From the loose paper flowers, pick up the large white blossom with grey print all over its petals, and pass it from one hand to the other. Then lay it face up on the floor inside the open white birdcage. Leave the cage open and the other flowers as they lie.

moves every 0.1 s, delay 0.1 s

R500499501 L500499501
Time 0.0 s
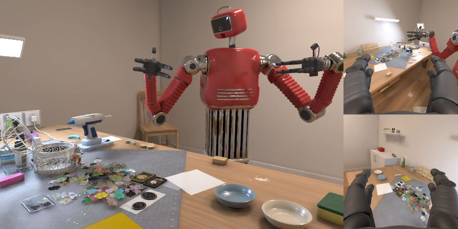C509 R479494516515508401404478484126t518426647i518574647m482574647r482426647e475560615 L624493521402509482482501598126t518574647i518426647m482426647r482574647e687550585

hold
hold
hold
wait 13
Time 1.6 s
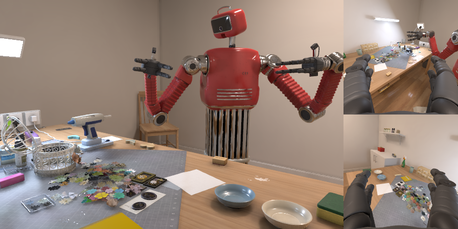C509 R479494516515508401404478484126t518426647i518574647m482574647r482426647e475560615 L624493521402509482482501598126t518574647i518426647m482426647r482574647e687550585

hold
R500498498500500501500 L500498500
R503498488502499504500t500504500i500496500m500496500r500504500 L499496497501499498500t500496500i500504500m500504500r500496500
R506498475505497508500t500507500i500493500m500493500r500507500 L498493494502497496500t500493500i500508500m500508500r500492500
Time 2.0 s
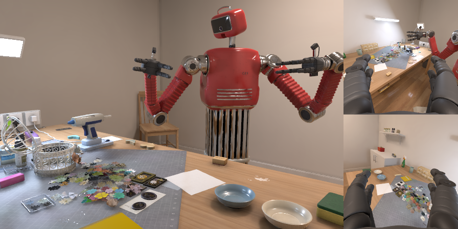C509 R480494514515509402404476483126t518427647i518573647m482573647r482427647e474559614 L624493521402509482482501598126t518573647i518427647m482427647r482573647e688550584

R509497463507495512500t500510500i500490500m500490500r500510500 L498491492502496495500t500490500i500510500m500510500r500490500
R510496457508495514500t500510500i500490500m500490500r500510500 L498490491503495494500t500489500i500510500m500510500r500490500
R510496455509495515500t500509500i500490500m500490500r500510500 L498489490503495494500t500491500i500510500m500510500r500490500
R510496455509494516500t500507500i500489500m500489500r500511500 L497489490503495493500t500493500i500511500m500511500r500489500
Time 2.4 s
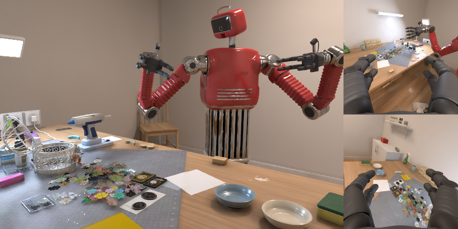C509 R484493497519523405412461473104t518440647i518560647m482560647r482440647e459544602 L623490517405518476476499597104t518560647i518439647m482439647r482561647e691544579

R507494459509494516500t500505500i500489500m500489500r500511500 L497489490503494493500t500495500i500511500m500511500r500489500
R504492463509494516500t500505500i500489500m500489500r500511500 L498488490503494493500t500495500i500511500m500511500r500489500
R501491468509494515500t500506499i500489498m500489498r500511498 L497488491503495494500t500494500i500511498m500511498r500489498
R498490472508494515500t500507500i500489494m500489494r500511494 L497489491503495494500t500493499i500511493m500511493r500489493
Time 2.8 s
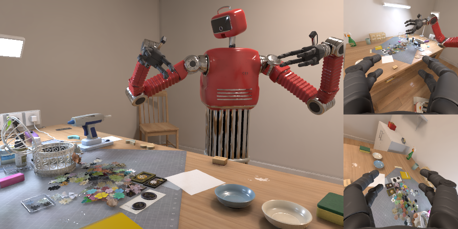C509 R486492482520540410426447460084t518447647i518547647m482547647r482453647e447521591 L622486512409528470468497595084t518553647i518453646m482453646r482547646e693536574

R495490479507495513500t500508500i500489490m500489490r500511490 L498491492503495494500t500492500i500511489m500511489r500489489
R493490486506496511500t500509498i500490487m500490487r500510487 L499492494503496495500t500491497i500511486m500511486r500489486
R494491489505496509500t500509494i500496493m500496493r500504493e496470491 L499493495502497496500t500491494i500504493m500504493r500496493
R492491489505497509500t500509490i500496493m500496493r500504493e502486485 L498493494502497496500t500491491i500504494m500504494r500496494
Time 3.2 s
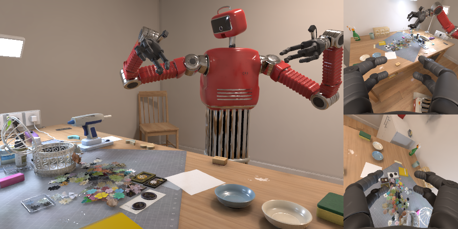C509 R484489474517551416438439450060t518458645i518534634m482534634r482466634e442501587 L622483509413536466462495593059t518542644i518467633m482467633r482533633e694529570

R490490489505496510500t500509488e506492479 L498492493502496496500t500493491
R489489490506496511500t500504494 L498491493502496496500
R487487491507495512500t500502496i500500499m500500499r500500499 L497490493502496495500t500497495
R484485491508495514500t500502497 L497489491503495494500t500497495
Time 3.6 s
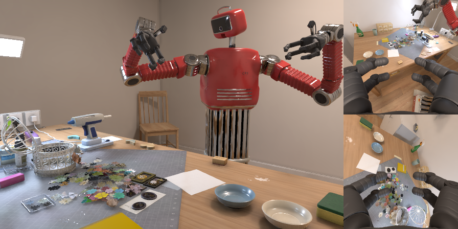C509 R479485470513561422451435442050t518465634i518532631m482532631r482468631e446500576 L621480505417543463457495590050t518535635i518469631m482469631r482531630e694523565

R481483493509495515500t500503499i500498499m500498499r500502499 L497489490503494493500t500497499i500502499m500502499r500498499
R479482495509495516500t500503501i500494498m500494498r500506498 L497489490503495493500t500501502i500499500m500499500r500501500
R477481497509495516500t500500501i500501500m500501500r500499500 L497488490503495493500t500499499i500499500m500499500r500501500
R475481499508495516500t500500498i500502501m500502501r500498501 L497489490503495494500
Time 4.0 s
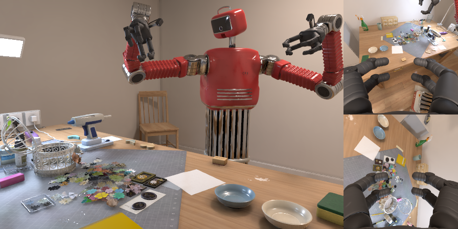C509 R470479467504572431471435430044t518468634i518529629m482529629r482471629e452494564 L620477500425552459450495586049t518534634i518469630m482469630r482531630e693513560

R475481500508495516500t500500497 L497489491503494494500
R474480501509495516500 L497488491503494493500
R474480501509495516500 L497488490503494493500
R473480501509495516500 L496489490503495493500
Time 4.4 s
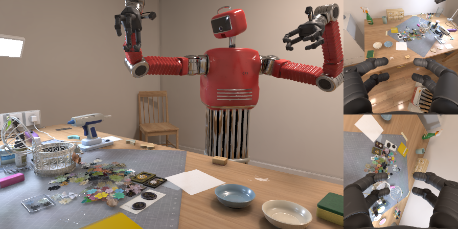C509 R459472467492580440492440421047t518468631i518532631m482532631r482468631e457485557 L619473496434561456443496582048t518532631i518468630m482468630r482532630e691503556

R474481501508495516500 L496489490503495493500
R474480502508494516500 L497488490503495494500
R474481502509494516500 L497489490503494494500
R473481501509495516500 L497489491503494493500
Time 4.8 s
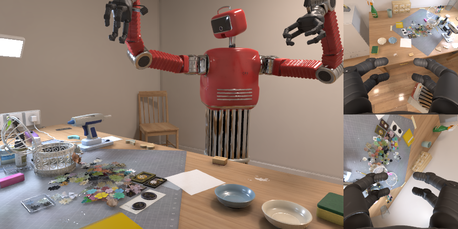C509 R448465468479583449511450414047t518468631i518532631m482532631r482468631e461475553 L618469491443569455437498577048t518532631i518468630m482468630r482532630e687494552

R476482501508496515500 L497489492503495494500
R479484501506496513500 L498491494502496495500
R487489501504497508500 L499494497e497487498
R495495501 L500497499500499499500e502493501
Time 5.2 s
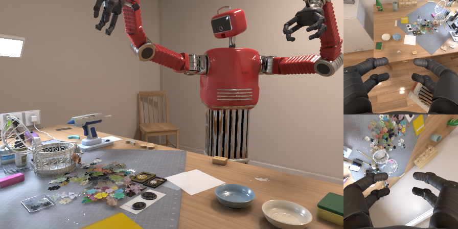C509 R439459468467583455524462411047t518468631i518532631m482532631r482468631e465468551 L617466488451574455432500574048t518532631i518468630m482468630r482532630e683486550

R499498501500500501500
R500499501 L500499501500500500500
hold
hold
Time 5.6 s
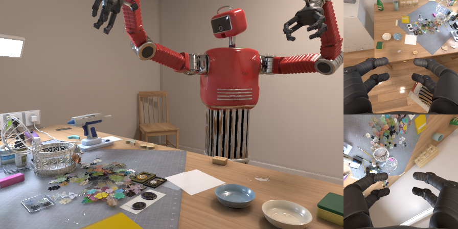C509 R438459468467583456524462411047t518468631i518532631m482532631r482468631e465468551 L617466488451574455432500573048t518532631i518468630m482468630r482532630e684486550

L500497502
R500497502
L499497502
R500497502
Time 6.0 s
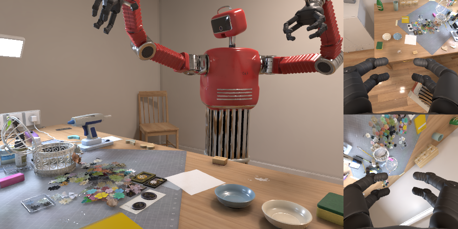C509 R439458468467583455524462411047t518468631i518532631m482532631r482468631e465467551 L617466488451574455432500573048t518532631i518468630m482468630r482532630e684485550

hold
hold
R500499501 L500499501
R500502501e500504499 L500502501e502502500
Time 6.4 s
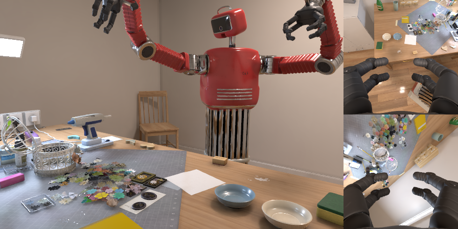C509 R439458468467583455524462411047t518468631i518532631m482532631r482468631e465467551 L617466488451574455432500573048t518532631i518468630m482468630r482532630e684485550

R500506501e501509497 L500506501e505504501
R500510500e501515496 L500510500e506507501
R501513500e501518495 L500513500500500500500e506510500
R500517501e501523495 L500517501e506516499
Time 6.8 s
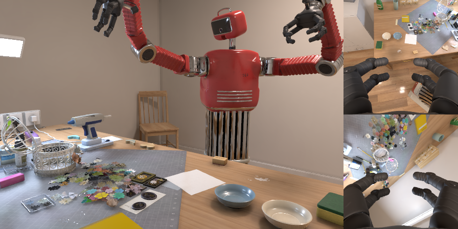C509 R439463467467583455524462411047t518468631i518532631m482532631r482468631e466473550 L617470488451574455432500573048t518532631i518468630m482468630r482532630e686488551

R499522501e500528494 L500522501e506521498
R500524500e499529495 L500524500e506522498
R500528500501500500500e497532496 L500527501e507525498
R499527501e498531496 L500526501501500500500e506525497
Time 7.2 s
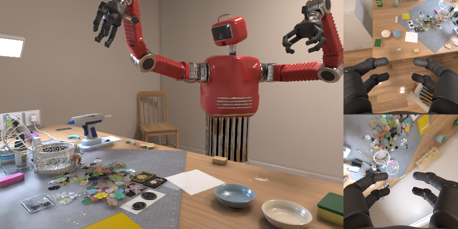C509 R439474467467583456524462411047t518468631i518532631m482532631r482468631e465485548 L617481488451574455432500573048t518532631i518468630m482468630r482532630e689497550

R500524500e499529495 L500525500e505524496
R500522500e499529495 L500523500e504524496
R500521502e499528495 L500521501e504524496
R500522502e498528495 L500521501e504524496
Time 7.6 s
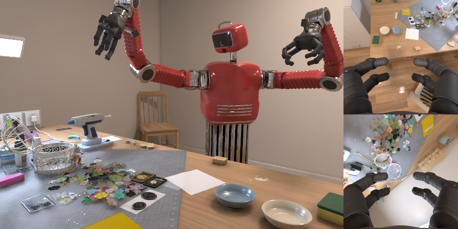C509 R439484467467583456524463410047t518468631i518532631m482532631r482468631e465497546 L617492487451575455432499573048t518532631i518468630m482468630r482532630e690507548

R500521500e498526496 L500521501e504523496
R500519500e497523498 L500519501e503522495
R500520501e495522500 L500520501e503523495
R499521501e494522501 L500520501e503523495
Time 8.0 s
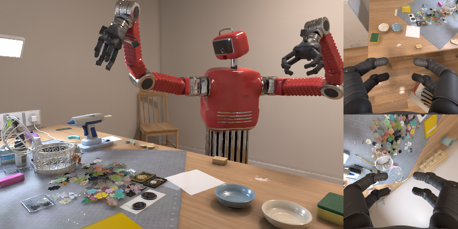C509 R439493467467583456524463410047t518468631i518532631m482532631r482468631e463507545 L617501487451575455432499573048t518532631i518468630m482468630r482532630e692516546

R500520501e494521501 L500520501e504522495
R500521501e494522501 L500521501e504523495
R500520501e494521501 L500521500e503523495
R499518501e495519501 L500518501e503520495
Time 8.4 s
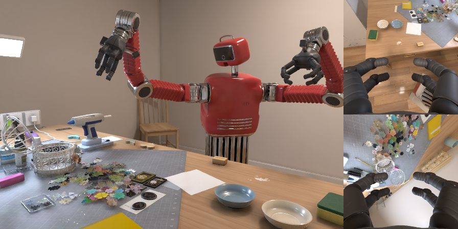C509 R439503467466583456524463410047t518468631i518532631m482532631r482468631e461516545 L617510487451575455432499573048t518532631i518468630m482468630r482532630e693526544

R500518501e494518502 L500518501e503520495
R501519501e494520501 L500519501e503521494
R500522501e494522501 L499522500e503524494
R500520501e495520501 L499520501e503522494
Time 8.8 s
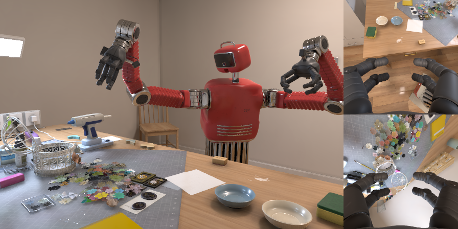C509 R439512467466583456524463410047t518468631i518532631m482532631r482468631e459524546 L617519487451575455432499573048t518532631i518468630m482468630r482532630e694534542

R499517501500500500500e496519500 L500517502e503521494
R499518501e496519500 L501518502e503522493
R500522501e495522501 L500522500e503524493
R500522501e495522501 L500521500e503524493
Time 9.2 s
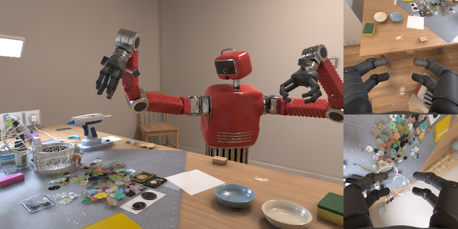C509 R439520467466583456525463410047t518468631i518532631m482532631r482468631e456532546 L617528487451575455432499573048t518532631i518468630m482468630r482532630e696543539

R500520502e495521501 L500520502e503523493
R500520502e495521501 L500520502e503523493
R499521502e496522501 L500521501e503524493
R500519501e496521500 L499519501e503522493
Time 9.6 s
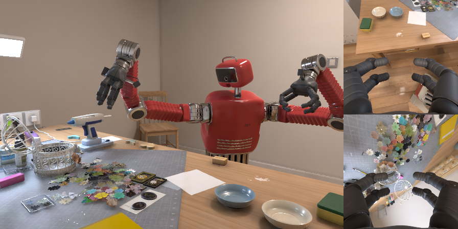C509 R439530467466583456525463410047t518468631i518532631m482532631r482468631e454542547 L617537487451575455432499573048t518532631i518468630m482468630r482532630e697553536

R500519502e496521501 L500519502e503522493
R500518502e496520501 L500518502e503521493
R499517502e497520499 L500516502e502520492
R500512502499500500500e499518497 L500512502e501517492
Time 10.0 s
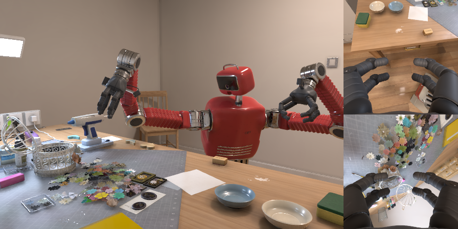C509 R439538467466583456524463410047t518468631i518532631m482532631r482468631e453550547 L617545487451575455432499573048t518532631i518468630m482468630r482532630e698561533

R500507502e499513498 L499507503499500500500e501511495
R500502502 L499503502e501506498
L500499503e501501500
R500500501 L500500501e502501501
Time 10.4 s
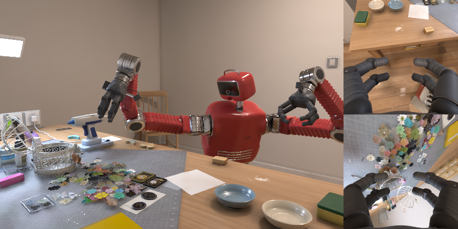C509 R439539468466583455524462411047t518468631i518532631m482532631r482468631e453553546 L617547488451574454432500573048t518532631i518468630m482468630r482532630e698564532

Le500500500
R500499501
hold
R499501501501500499500
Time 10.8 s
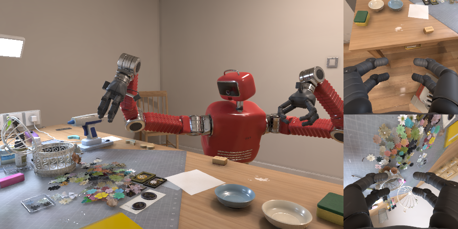C509 R439540468466583456524462411047t518468631i518532631m482532631r482468631e453553546 L617547488451575455432500573048t518532631i518468630m482468630r482532630e698564532

R497509502504500495500e499499504
R494518502507499491500e498496506 L500499501
R492524502510498488500e499493505
R491527502512498487500e502494499
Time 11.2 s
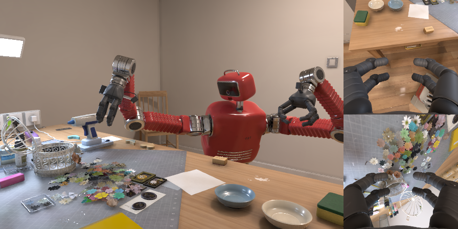C509 R437546469476590463522468408047t518468631i518532631m482532631r482468631e452552548 L617547488451574455432500573048t518532631i518468630m482468630r482532630e698564532

R490529502513498486500e504494496
R491530501512498486500e504493495
R491528502512498486500e507492493
R491528502512498487500e509490488
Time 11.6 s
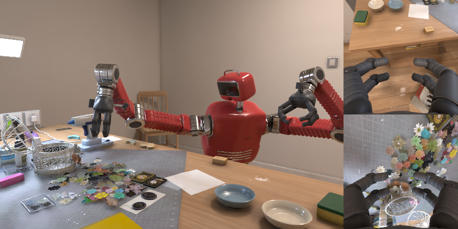C509 R434559470496598480520482404047t518468631i518532631m482532631r482468631e454549545 L617547488451574454432500573048t518532631i518468630m482468630r482532630e698564532

R492527501511499488500e511491486
R494521502508499490500e511491487
R496511502505500494500e509496490
Re504498496
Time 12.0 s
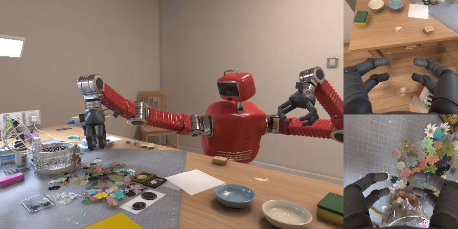C509 R431569470510599493519491402047t518468631i518532631m482532631r482468631e459545540 L617548488451575455432500573048t518532631i518468630m482468630r482532630e698564531

hold
hold
hold
R499500501
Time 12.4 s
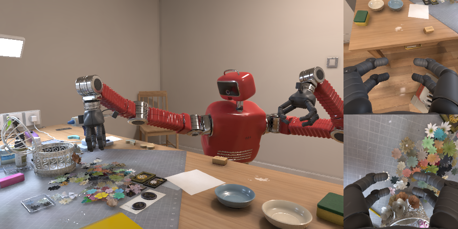C509 R431569470510599494519492402047t518468631i518532631m482532631r482468631e459545540 L617548488451575455432500573048t518532631i518468630m482468630r482532630e698564532

R494507500501500499500
R489518497502499498500
R487523496503499498500
R488522496502500499500
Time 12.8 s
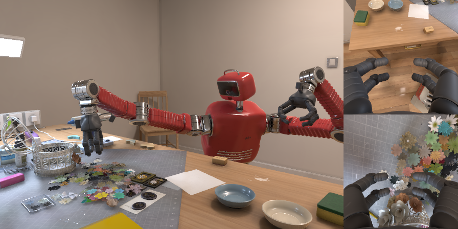C509 R428575469513599496520494402047t518468631i518532631m482532631r482468631e462546536 L617547488451575455432500573048t518532631i518468630m482468630r482532630e698564532

R490519497
R493517499
R496513500500500500500
R498509500
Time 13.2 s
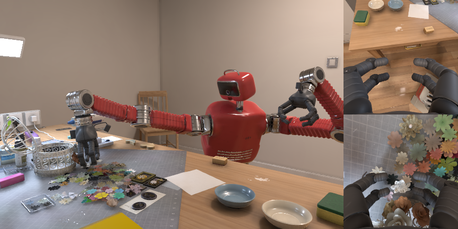C509 R425582468513599497519495402047t518468631i518532631m482532631r482469630e463549534 L617547488451574455432500573048t518532631i518468630m482468630r482532630e698564532

R499506500
hold
hold
Rr500498503
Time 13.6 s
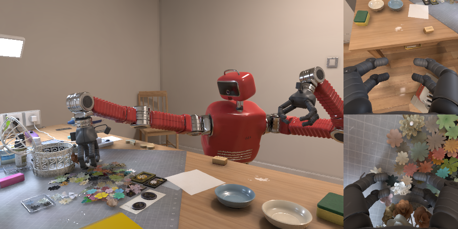C509 R425583468512599497519495402047t518468631i518532631m482532631r482469629e462549534 L617547488451574455432500573048t518532631i518468630m482468630r482532630e698564532

hold
Rr500498504
Rr500497504
hold
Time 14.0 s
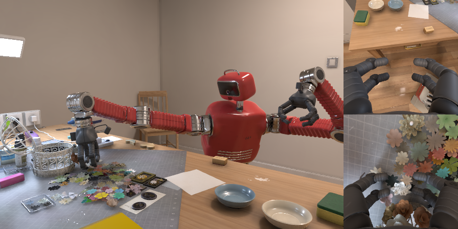C509 R425583468512599498519495402047t518468631i518532631m482532631r482469629e462549534 L617547488451574455432500573048t518532631i518468630m482468630r482532630e698564532

R498504500r500497504
Rr500497505
Rr500496505
R498505501
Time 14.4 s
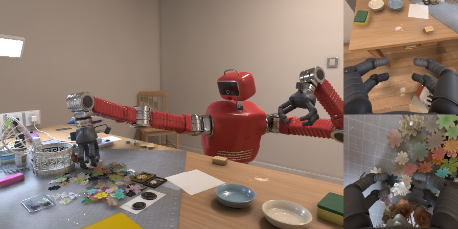C509 R425583468512599498519495402047t518468631i518532631m482532631r482469630e463549534 L617547488451574455432500573048t518532631i518468630m482468630r482532630e698564532

hold
hold
Rr500495505
R497504500
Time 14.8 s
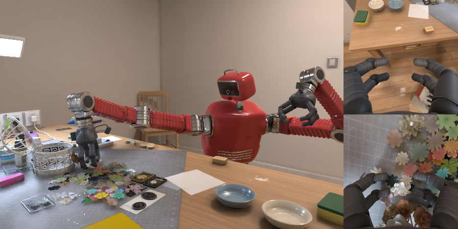C509 R425583468512599498519495402047t518468631i518532631m482532631r482469630e462549534 L617547488451574455432500573048t518532631i518468630m482468630r482532630e698564532

R496501500r500494505
R496500500r500494505
R496500501499499498500
R498501501r500497502
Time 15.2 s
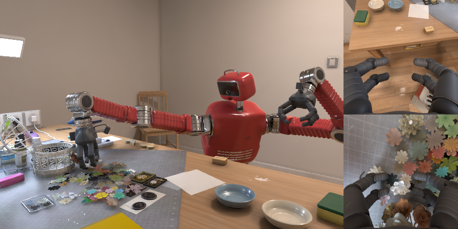C509 R425583468513599497520495402047t518468631i518532631m482532631r482467633e465548532 L617547488451574455432500573048t518532631i518468630m482468630r482532630e698564532

R498504501
R498506501r500497501
Rr500497501
hold
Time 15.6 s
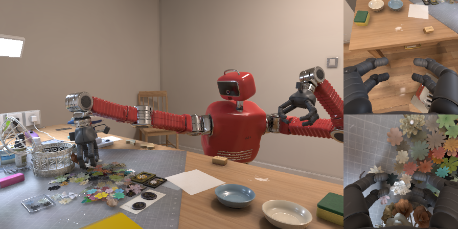C509 R425583468513599497520495402047t518468631i518532631m482532631r482467631e464549532 L617547488451574455432500573048t518532631i518468630m482468630r482532630e698564532

Rr500498502
R498504501
hold
Rr500498503
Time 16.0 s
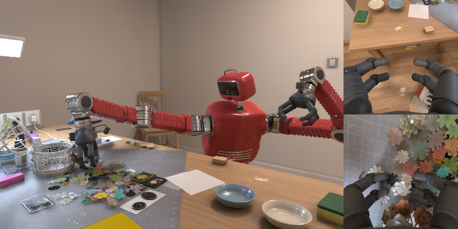C509 R425584468513599497520495402047t518468631i518532631m482532631r482467630e464549532 L617547488451574455432500573048t518532631i518468630m482468630r482532630e698564532

hold
hold
hold
hold
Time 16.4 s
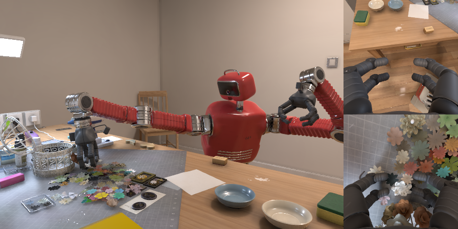C509 R425583468513599497520495402047t518468631i518532631m482532630r482467630e464549532 L617547488451574455432500573048t518532631i518468630m482468630r482532630e698564532

hold
Rr500498504
hold
Rr500498504
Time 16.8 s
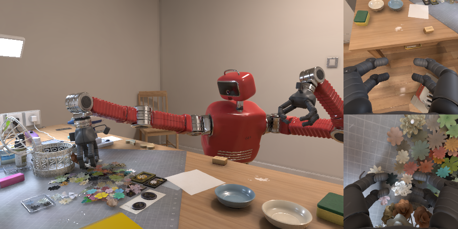C509 R425583468513599497520495402047t518468631i518532631m482532631r482468630e464549532 L617547488451574455432500573048t518532631i518468630m482468630r482532630e698564532

hold
hold
hold
hold
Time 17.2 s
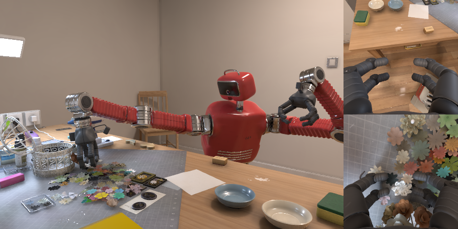C509 R425583468513599498520495402047t518468631i518532631m482532631r482468630e464549532 L617547488451574455432500573048t518532631i518468630m482468630r482532630e698564532

hold
hold
hold
hold
